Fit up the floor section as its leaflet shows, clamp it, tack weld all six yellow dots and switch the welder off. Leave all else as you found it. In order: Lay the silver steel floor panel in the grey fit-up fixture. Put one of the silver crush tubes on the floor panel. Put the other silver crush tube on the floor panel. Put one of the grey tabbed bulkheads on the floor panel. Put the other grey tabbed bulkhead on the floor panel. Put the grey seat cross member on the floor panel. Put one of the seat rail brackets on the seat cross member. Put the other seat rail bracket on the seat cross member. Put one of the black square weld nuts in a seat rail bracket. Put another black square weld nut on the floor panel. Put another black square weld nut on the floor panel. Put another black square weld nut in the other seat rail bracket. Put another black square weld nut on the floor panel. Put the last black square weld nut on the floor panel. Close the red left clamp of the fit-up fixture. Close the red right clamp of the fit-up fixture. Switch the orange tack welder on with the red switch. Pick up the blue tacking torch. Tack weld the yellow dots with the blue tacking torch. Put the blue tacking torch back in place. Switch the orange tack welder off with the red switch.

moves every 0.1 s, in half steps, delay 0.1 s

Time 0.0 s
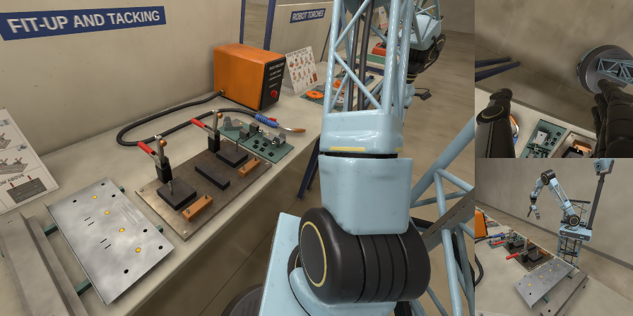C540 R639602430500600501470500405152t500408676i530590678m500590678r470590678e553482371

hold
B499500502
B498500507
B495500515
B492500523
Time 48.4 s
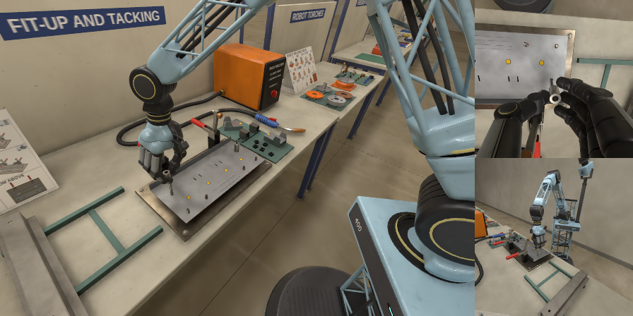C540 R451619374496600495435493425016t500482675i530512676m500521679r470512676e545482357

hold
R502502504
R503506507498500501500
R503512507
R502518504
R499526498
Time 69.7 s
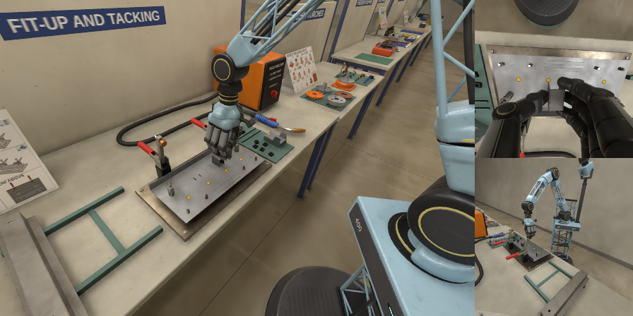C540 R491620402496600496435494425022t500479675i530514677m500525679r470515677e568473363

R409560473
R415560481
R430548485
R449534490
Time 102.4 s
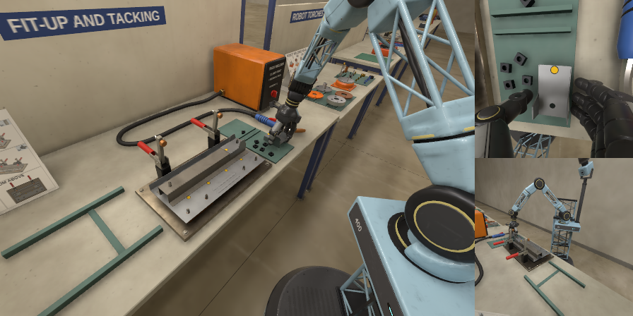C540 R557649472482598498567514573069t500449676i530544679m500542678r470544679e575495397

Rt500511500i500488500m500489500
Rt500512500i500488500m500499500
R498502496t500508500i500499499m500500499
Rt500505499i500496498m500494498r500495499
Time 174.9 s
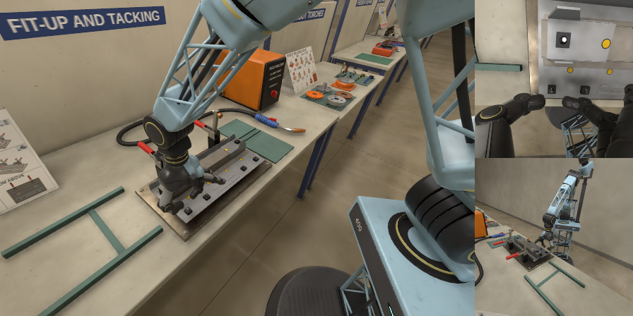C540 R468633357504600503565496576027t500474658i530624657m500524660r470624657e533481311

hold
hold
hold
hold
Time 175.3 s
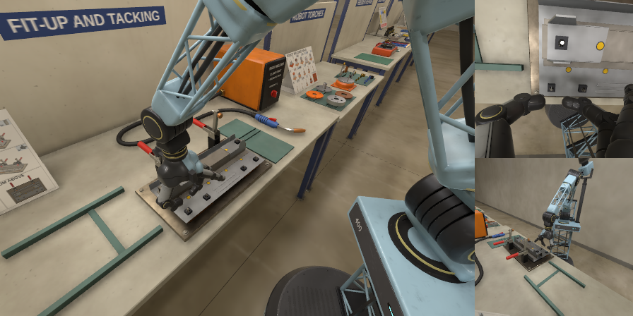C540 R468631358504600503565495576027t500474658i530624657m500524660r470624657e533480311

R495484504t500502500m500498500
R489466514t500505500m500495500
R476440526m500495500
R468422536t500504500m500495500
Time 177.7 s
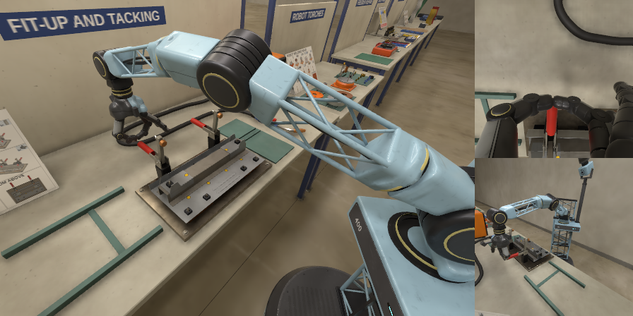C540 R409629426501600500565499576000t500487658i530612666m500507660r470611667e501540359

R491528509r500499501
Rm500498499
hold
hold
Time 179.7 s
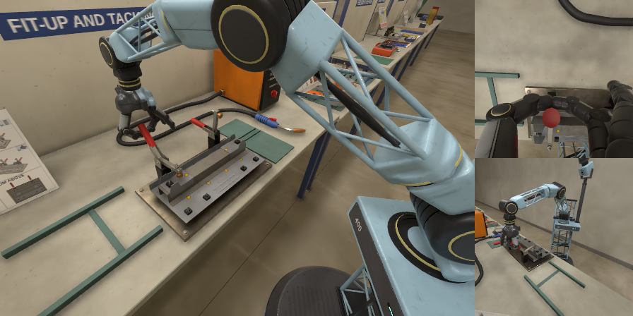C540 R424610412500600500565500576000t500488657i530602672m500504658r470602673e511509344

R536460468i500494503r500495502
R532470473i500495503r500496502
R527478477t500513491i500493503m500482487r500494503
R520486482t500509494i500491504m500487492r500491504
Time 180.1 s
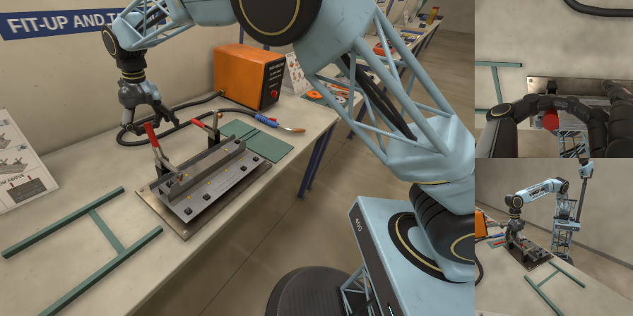C540 R430605407500600500566500575000t500488658i530595676m500504658r470595676e517500339

R519488485t500514490i500495502m500480486r500495502
R513490490i500499500r500499500
Ri500503499r500503499
Rt500515490i500504499r500503498
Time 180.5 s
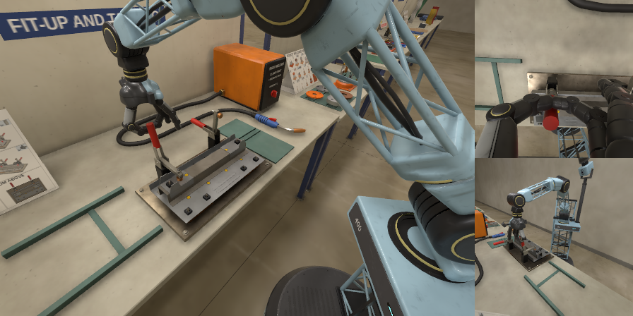C540 R432603406500600500566500576000t500488657i530591678m500504658r470591678e518498337

Ri500503499r500503499
Rm500479485r500502499
Ri500501499
hold
R499498503
R491496509
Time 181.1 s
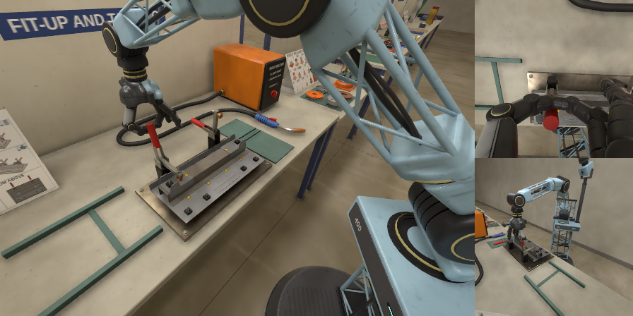C540 R432603406501600500566500576000t500488657i530594676m500504658r470594677e518499338

R489492520
R499492531t500515491
R510494552
R520496574
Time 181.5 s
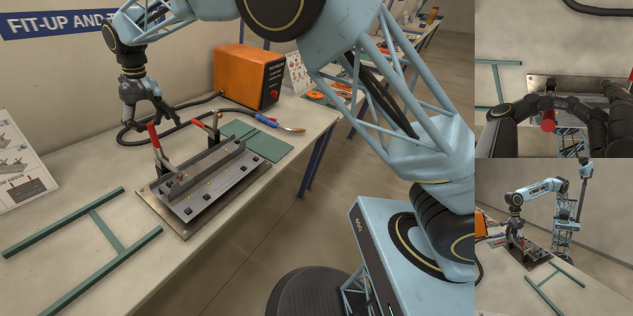C540 R431602410501600500565500576000t500488657i530594676m500505658r470594677e517501341

R527498600
R534500614
R536500620t500513491i500497502m500481487r500497501
R535502622t500509494i500491503m500487491r500491503
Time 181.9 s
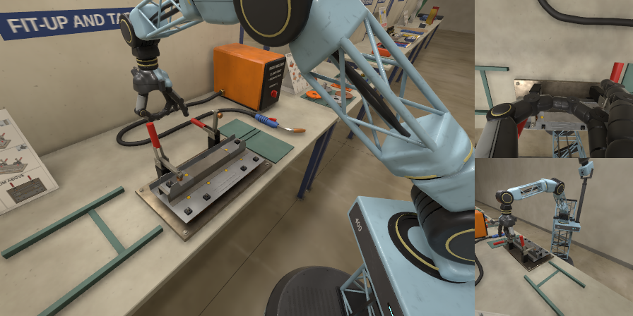C540 R437601430501600500565500576000t500488657i530594676m500505658r470594677e518506355

R535502622t500505496i500491503m500492495r500491503
R536502624t500501498i500491503m500498498r500491503
R537512622t500498499i500501500m500502500r500501500
R534530616i500512496r500512496
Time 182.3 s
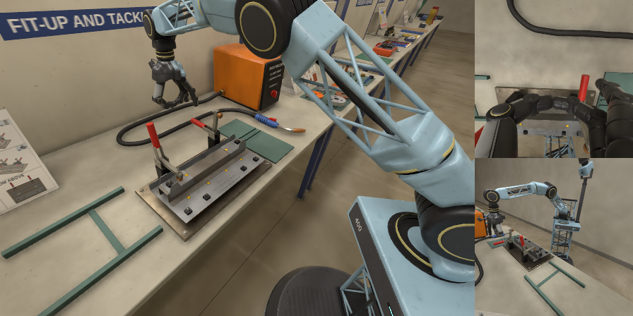C540 R444601455501600500565500576000t500487657i530584680m500506658r470584680e519517372

R530560596i500518493r500518493
R519592568t500502498i500518491m500497498r500518491
R512608541t500508495m500488492r500512494
R505608522t500513491i500503498m500480486r500503498
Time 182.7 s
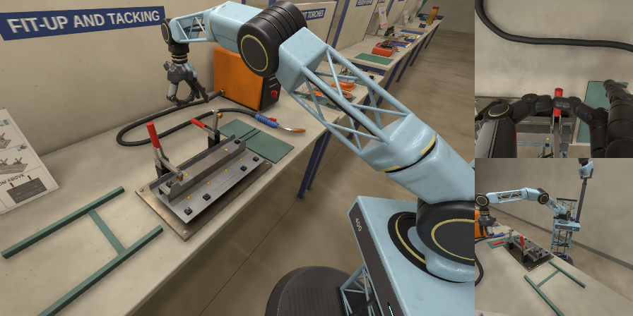C540 R449615473501600500565500576000t500486656i530603672m500506657r470603672e519531384

R506588513t500510494i500491504m500486491r500491504
R502562505t500505497i500492504m500492495r500492505
R502534504t500501499i500491504m500498499r500491504
R500514500t500497501i500491504m500504502r500491504
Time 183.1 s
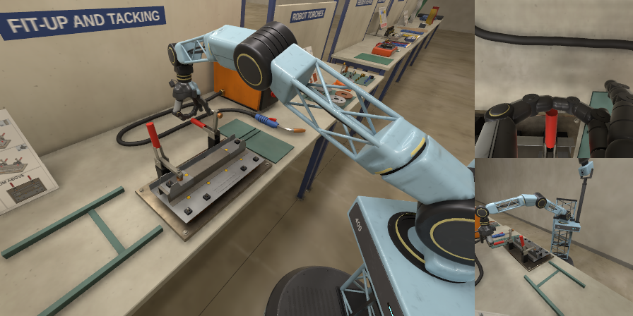C540 R450631476500600500565500576000t500487655i530598674m500505656r470599675e518537387

Rt500497501i500496502m500504502r500497501
Ri500506498r500507497
Rt500502500i500513494m500497499r500513494
Rt500497502i500530481m500505502r500530481
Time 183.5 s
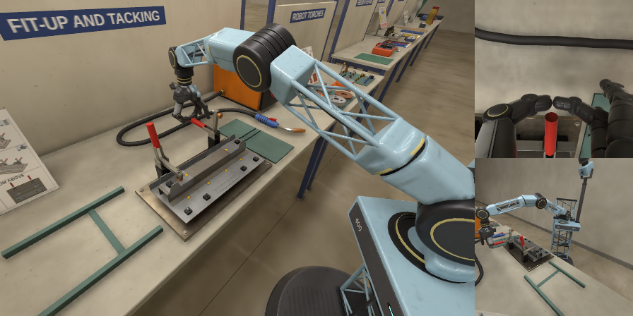C540 R450632476500600500565500576001t500485656i530597675m500509658r470597675e518537386

R500500500t500501502m500501502
Rt500502501
Rm500498501
R502504499t500504500
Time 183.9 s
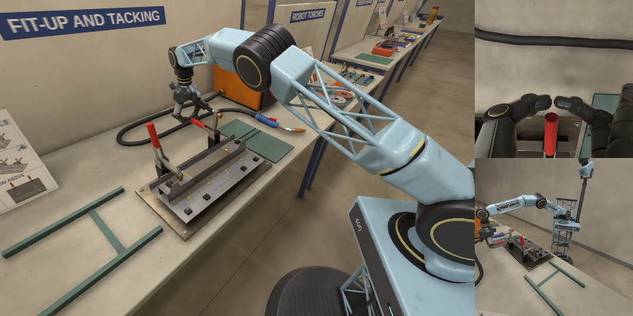C540 R450632476500600500565500576001t500486658i530624658m500510660r470624658e518537386

R506524499m500498500
R514544496t500503501
R525542487t500504497i500498501m500490494r500498502
R532520475t500506495i500492507m500487492r500493506
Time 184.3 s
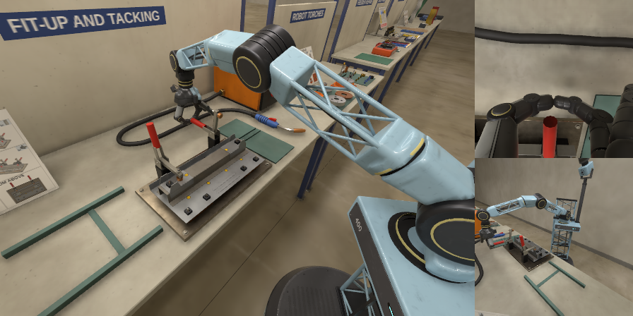C540 R452638475500600500565500576000t500488658i530624657m500509661r470624657e518537386

R538492468t500502498m500493496
R538476468t500499500i500492506m500499499r500492506
R528454479i500493505r500492506
R516434486i500497502
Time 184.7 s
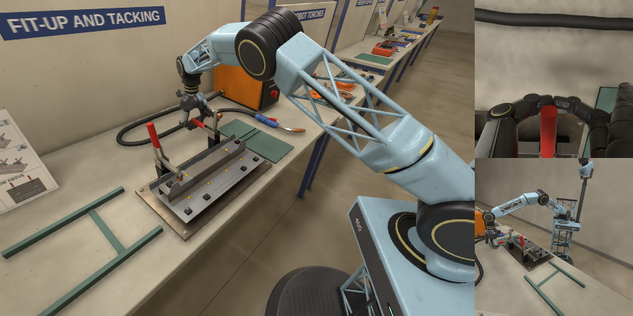C540 R459637469500600500565500576000t500487658i530615665m500507660r470616664e520525380

R511418491t500504497i500497502m500495497r500496503
R515412489t500511493m500486491r500498501
R520416482t500516489i500495503m500479485r500497502
R525422478t500514490i500492505m500482487r500493504
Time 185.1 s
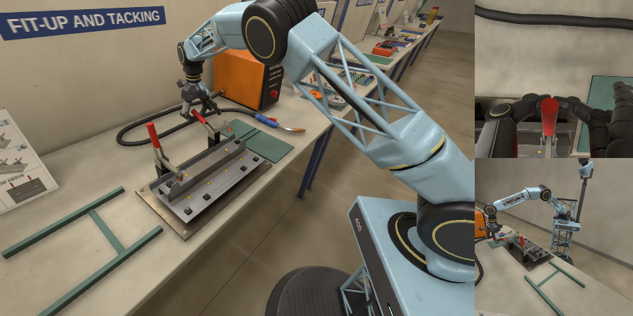C540 R461622467500600501565499576000t500487658i530611668m500505658r470610668e523514375

R533432472t500509494i500492505m500488492r500492505
R536440468t500504496i500492505m500494496r500492505
R538452468497500499500t500500498i500491505m500500499r500492505
R536460468t500498499i500493504m500503501r500493504
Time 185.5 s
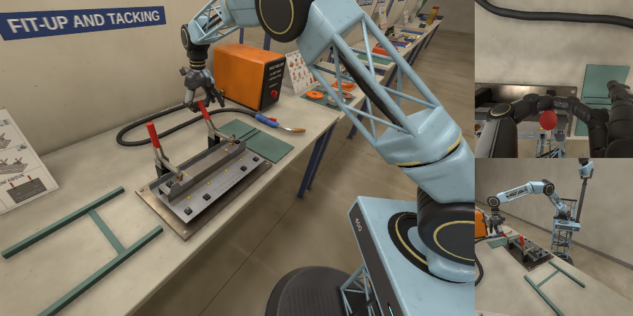C540 R468609462500600501565500576000t500487657i530602674m500505658r470602674e529502369

R532470473i500500499m500503501r500501499
R527478477t500502498i500506496m500498499r500508495
R520486482t500510494i500508495m500488492r500508495
R521490484t500516490i500504498m500480486r500502498
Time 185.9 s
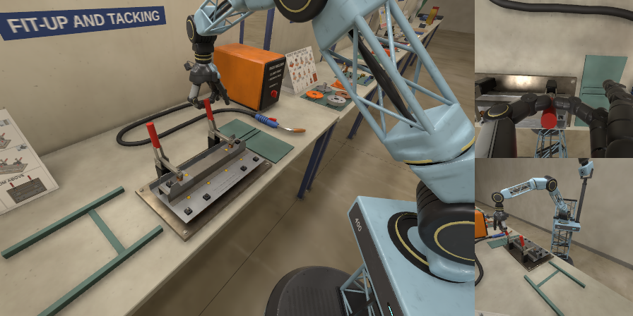C540 R473604457500600500566500575000t500484658i530601673m500506658r470603673e532496365

R515492489t500516490i500497501m500482488r500497501
Rt500515491i500494503r500494503
R505496498500500500500i500494503m500482488r500494503
R505498498t500515491i500495502m500481488r500494503
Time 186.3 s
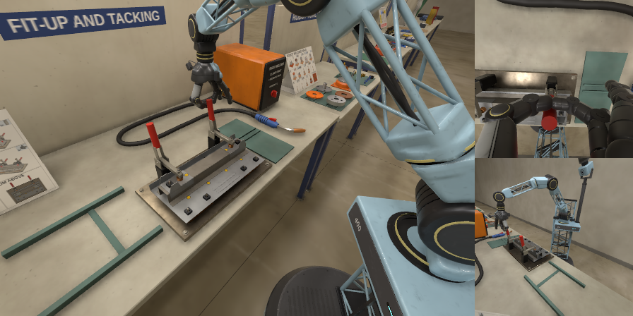C540 R475603455500600500566500575000t500487657i530599674m500504657r470600674e533495364

Ri500497502
Ri500498501
Rt500513492i500495502m500483489r500495502
Rt500506497m500487493r500495502
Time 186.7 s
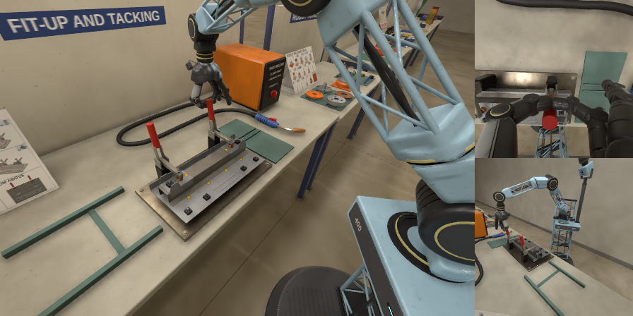C540 R475603455501600500566500575000t500487657i530594676m500504657r470595676e533495364

Rt500492511m500507512
Rt500459524m500540527
Rt500433520i500499501m500576522
Rt500434508m500566510
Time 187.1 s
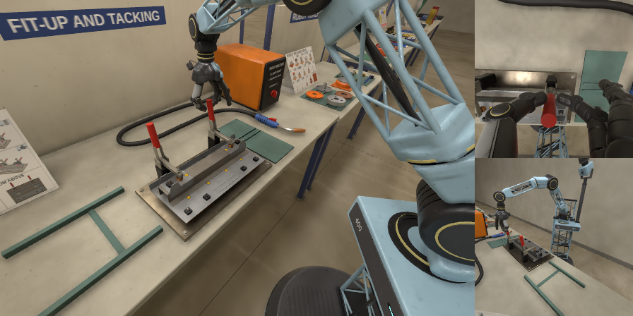C540 R476603455500600500566500575067t500453681i530591677m500543684r470591677e533495364

Rt500453495m500546495
Rm500523493
Rm500512496
Rm500505498
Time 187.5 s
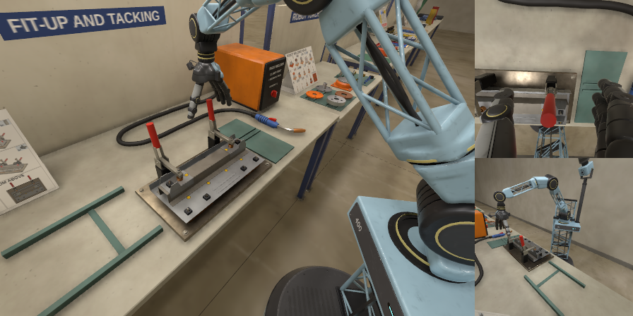C540 R475603455500600500566500575152t500408677i530591678m500591679r470591678e533495364

R495498504t500502499i500496500m500497499r500495500
R487496510t500507500i500493500m500492500r500492501
R494496511498500501500t500509499i500491499m500491499r500490500
R519496503495498504500t500510499i500490500m500490500r500490500
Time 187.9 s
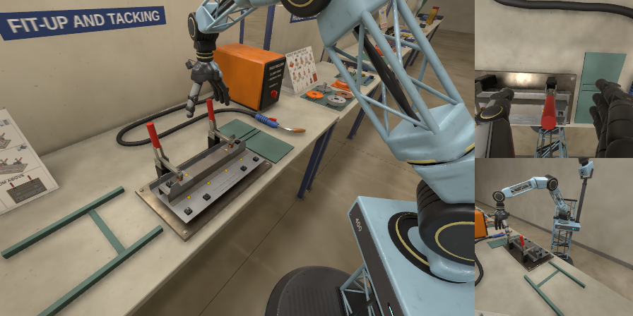C540 R474602457500600499566500575146t500414677i530583678m500583678r470583678e533496365

R555494491493496508500t500509499i500490500m500490500r500490500
R589492484488494512500t500508500i500490500m500489500r500490500
R609496493487492519500t500507500i500490500m500489500r500490500e570450506
R617498516488492527500t500507500i500489500m500489500r500489500e580458521
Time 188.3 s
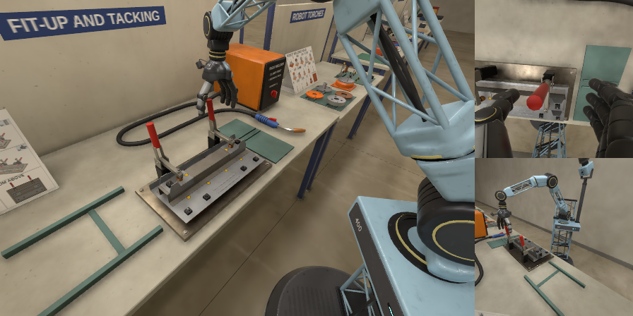C540 R489601455492599493562511578122t500424676i530570678m500570678r470570678e543488366

R611498533490492531500t500507500i500489500m500489500r500489500e580470537
R598498553493494534500t500508500i500489500m500489500r500489500e563488544
R582500562494494536500t500508500i500489500m500489500r500489500e540506546
R573502566497494537500t500509500i500489500m500489500r500489500e538516555
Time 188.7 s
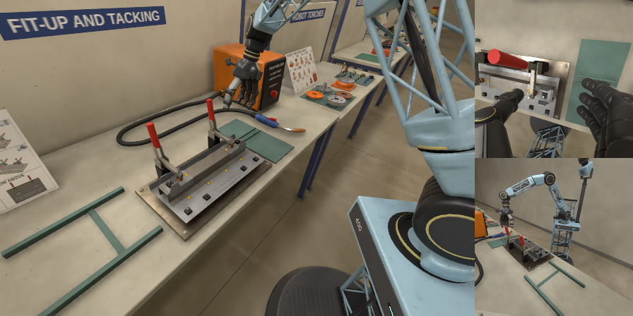C540 R508601464470595487553528580100t500432676i530556678m500556678r470556678e556485373

R572502568497496537500t500510500i500489500m500489500r500489500
R575502569497496538500t500510500i500489500m500489500r500488500
R572504568497496538500t500510500i500495500m500495500r500495500
R574504572499496538500t500510500i500495500m500495500r500495500
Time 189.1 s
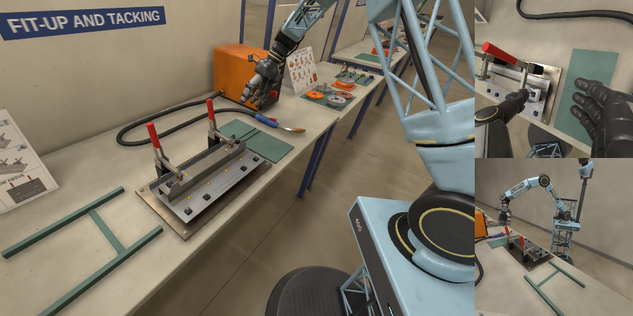C540 R522601477448584483541541581078t500443676i530544678m500544678r470543678e568489387

R577504573497496538500t500510500i500496500
R583504579503498540500t500510500m500497500
R594506587509502544500t500502500m500497500r500497500
R602504590521512543500t500510498i500493499m500493499r500493499
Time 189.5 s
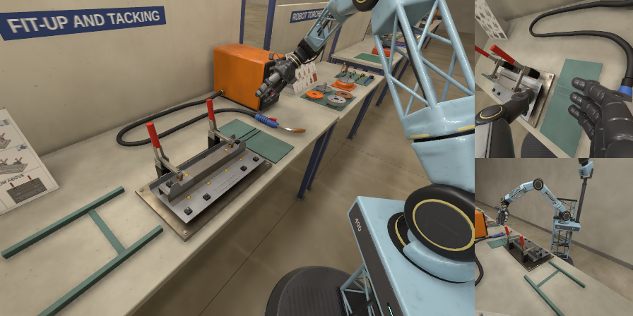C540 R538602493428567484527549583065t500453677i530541678m500541678r470541678e584498404

R604504591536524536500t500503500i500499500m500499500r500499500e587518533
R602502590544534531500t500504499i500499500m500499500r500500499e577502516
R599504589547536527500t500501500i500503500m500503500r500503500
R600508591545538528500
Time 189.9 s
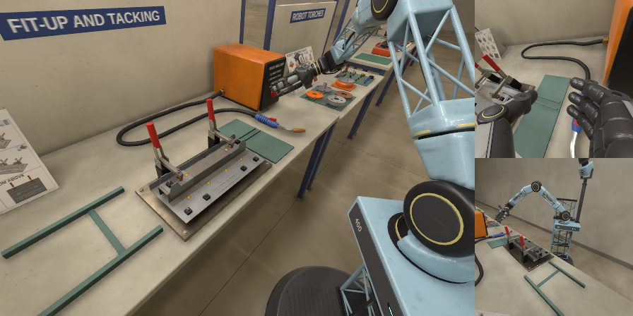C540 R558601513414549515533532589058t500457676i530539678m500539678r470539678e601501410

R600510591545538528500
R588520594545536526500
R571542600543536522500
R540570598537532519500t500499500e534594557
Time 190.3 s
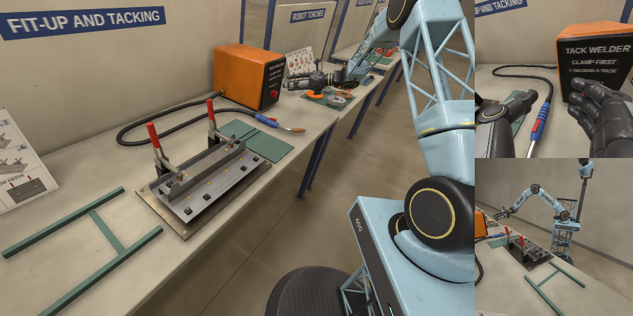C540 R576605533415525547550512586059t500458676i530540678m500540678r470540678e616511417

R508592591529528511500
R482602578520522504500
R470602566512518501500
R472584550507514501500
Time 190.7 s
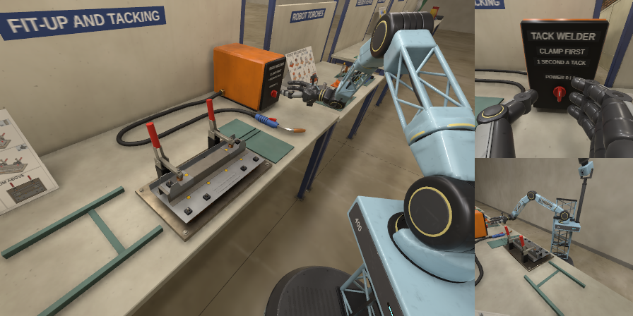C540 R576623550422512561562502578060t500457676i530540678m500540678r470540678e617532428

R478560534504510500500
R484534518
hold
hold
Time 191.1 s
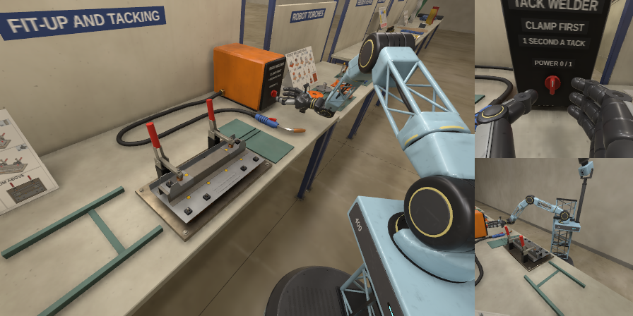C540 R573632555425511565565501576060t500457676i530540678m500540678r470540678e615541431

hold
hold
hold
R498498501
R487496510502500499500t500504500i500496500m500496500r500497500
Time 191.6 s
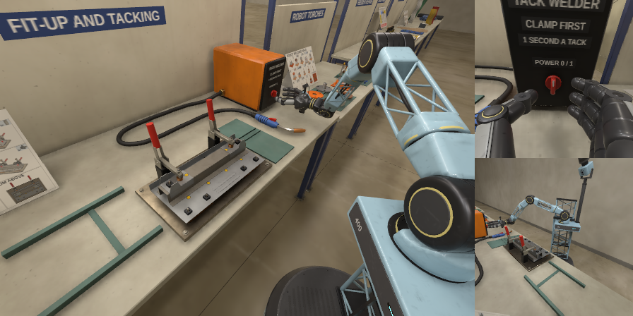C540 R573632555425511565565501576060t500457676i530540678m500540678r470540678e615541431

R475496518t500507500i500493500m500493500r500493500
R469498523t500510500i500490500m500490500r500490500
R472498521t500511500i500489500m500489500r500489500
R481500517t500512500i500489500m500489500r500489500
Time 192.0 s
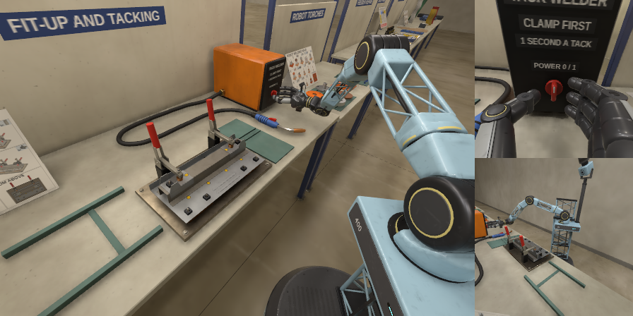C540 R568631559425511565565500576041t500466676i530531678m500531678r470531678e613543432

R487500510t500512500i500489500m500489500r500489500
Rt500512500i500489500m500489500r500489500
Rt500506498i500497499m500497499r500497499
Rt500501500i500499500m500499500r500500501
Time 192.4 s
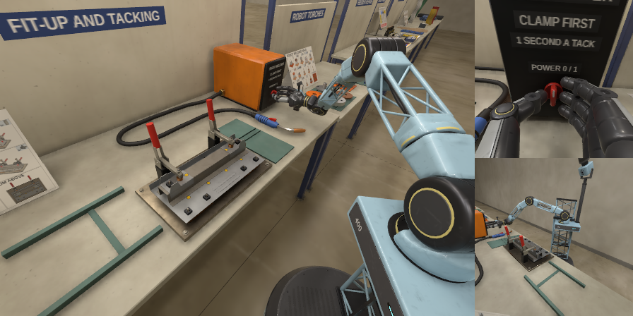C540 R566631560425511565565500576017t500479675i530519678m500519678r470519678e612544432

Rt500501500i500498500r500498500
R498498501t500504499i500498500m500498500r500498500
Rt500514495i500493498m500492498r500493497
Rt500501501i500498500m500500501r500498500
Rt500501500m500498499r500499500
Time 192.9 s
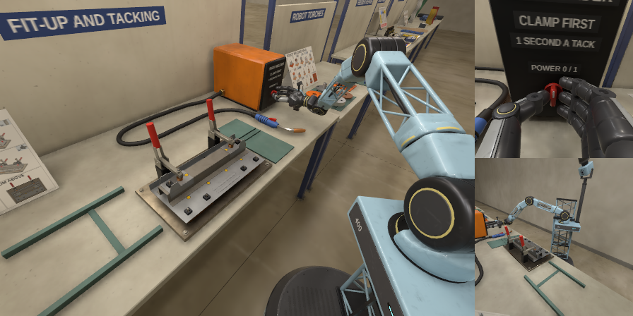C540 R566631561425511565565500576013t500483674i530516677m500519678r470516677e612544432

R500500500497500503500
R500500500494500505500
R500500500486502513500t500502500i500499500m500497500r500499500
R500498500477504521500t500503499m500497500r500498500
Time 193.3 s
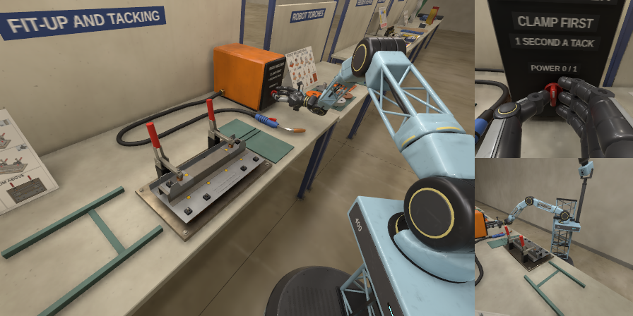C540 R566631560425511565566504575012t500482675i530516678m500518677r470516677e612544432

R500500500460506533500t500504499i500498500
R500500500444508547500t500505498i500497499m500497499r500497499
R502500499435510555500t500505498
R502500499432510559500t500506498i500497499m500496499r500497499e522502499
